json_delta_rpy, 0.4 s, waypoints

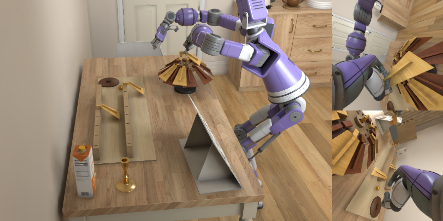R 711 -160 236, 59 8 -80, -15 99 -1, 10, tips 17 29 106, 18 65 108, 6 44 74, -10 41 66. L 488 -6 278, 55 -2 -84, 4 100 0, 0, tips 17 -36 106, 19 -55 108, 6 -45 63, -10 -43 56. Base. Camera 212 2157 1147, 15 -85 -50, -98 -18 1

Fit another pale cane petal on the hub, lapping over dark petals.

{"right": {"position": {"x": 47.8, "y": -15.5, "z": 1.7}, "rotation": {"roll": 0.1, "pitch": -1.5, "yaw": -18.0}, "thumb": {"thumb_x": 0.0, "thumb_y": 0.4, "thumb_z": 0.0}, "index": {"index_x": 0.0, "index_y": 0.0, "index_z": -0.1}, "middle": {"middle_x": 0.0, "middle_y": 0.1, "middle_z": 0.0}, "ring": {"ring_x": 0.0, "ring_y": 0.0, "ring_z": 0.1}}, "left": {"position": {"x": -53.2, "y": -47.1, "z": -23.2}, "rotation": {"roll": 0.1, "pitch": 1.4, "yaw": -2.8}, "thumb": {"thumb_x": 2.7, "thumb_y": -17.8, "thumb_z": -11.5}, "index": {"index_x": 3.8, "index_y": 16.3, "index_z": -11.4}, "middle": {"middle_x": 0.0, "middle_y": 0.0, "middle_z": -0.1}, "ring": {"ring_x": 0.0, "ring_y": 0.0, "ring_z": -0.1}}, "base": {"forward": 0.1, "left": -0.1, "turn_left": 0.0}}
